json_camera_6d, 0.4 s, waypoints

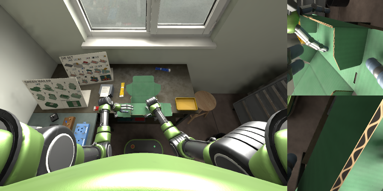R 74 171 992, -10 27 96, -53 -83 18, 126, tips 0 -65 148, 12 80 144, -12 79 144. L -126 128 930, 86 22 46, -51 42 75, 88, tips 0 53 146, 12 -52 147, -12 -51 146. Base. Head 0 62. Camera 1700, 0 -47 -88
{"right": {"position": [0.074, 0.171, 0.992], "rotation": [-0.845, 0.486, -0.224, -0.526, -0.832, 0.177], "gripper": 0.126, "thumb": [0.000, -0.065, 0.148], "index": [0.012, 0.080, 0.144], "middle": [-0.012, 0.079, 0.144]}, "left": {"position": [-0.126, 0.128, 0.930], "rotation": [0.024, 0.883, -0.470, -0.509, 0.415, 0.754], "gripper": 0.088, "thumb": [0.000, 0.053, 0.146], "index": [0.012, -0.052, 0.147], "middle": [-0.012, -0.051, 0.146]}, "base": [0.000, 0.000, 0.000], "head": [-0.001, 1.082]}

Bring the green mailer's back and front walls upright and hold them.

{"right": {"position": [0.074, 0.176, 0.999], "rotation": [-0.840, 0.492, -0.230, -0.537, -0.813, 0.223], "gripper": 0.117, "thumb": [0.000, -0.069, 0.147], "index": [0.012, 0.074, 0.146], "middle": [-0.012, 0.073, 0.147]}, "left": {"position": [-0.126, 0.128, 0.931], "rotation": [0.024, 0.882, -0.471, -0.511, 0.416, 0.752], "gripper": 0.088, "thumb": [0.000, 0.053, 0.146], "index": [0.012, -0.052, 0.146], "middle": [-0.012, -0.052, 0.146]}, "base": [0.000, 0.000, 0.000], "head": [0.000, 1.082]}
